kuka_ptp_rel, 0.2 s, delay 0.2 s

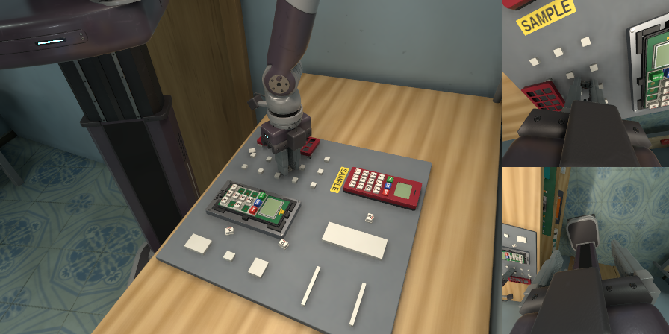R joints -22 15 31 115 0 19 21, 341 -76 287, 0 0 -100, 0 -100 0, 94. L joints 76 63 37 94 -1 -14 -43, 122 441 31, 0 -1 -100, 54 -84 1, 19. Torso joints 944. Base. Camera 716 427 572, -74 -9 -67, -1 99 -12

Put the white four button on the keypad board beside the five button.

L: PTP_REL {A1 0.00, A2 0.04, A3 -0.05, A4 -0.06, A5 0.08, A6 0.16, A7 -0.09}
L: GRIP(11.2)
